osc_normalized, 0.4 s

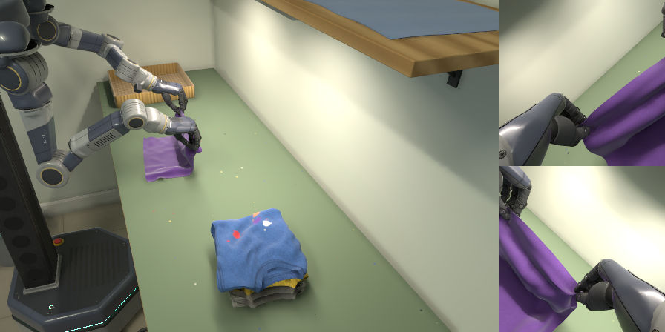R 505 -204 893, 30 9 -95, 91 26 32, 0, tips 12 41 125, 21 52 126, 4 46 125, -13 47 122, -28 49 110. L 514 41 897, 31 -4 -95, -94 13 -31, 0, tips 15 -39 125, 22 -50 126, 4 -48 126, -12 -47 121, -28 -49 109. Base. Camera 336 -1324 1563, 26 79 -56, 95 -30 1

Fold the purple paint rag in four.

[-0.222, 0.008, -0.070, 0.019, -0.097, 0.023, 1.00, 0.000, 0.000, 0.000, 0.000, 0.000, 0.000, 0.000, 0.000, 0.000, 0.000, 0.000, 0.000, 0.000, 0.000, 0.000, -0.223, 0.016, -0.065, -0.013, -0.111, 0.000, 1.00, 0.000, 0.000, 0.000, 0.000, 0.000, 0.000, 0.000, 0.000, 0.000, 0.000, 0.000, 0.000, 0.000, 0.000, 0.000, 0.000, 0.000, 0.000]
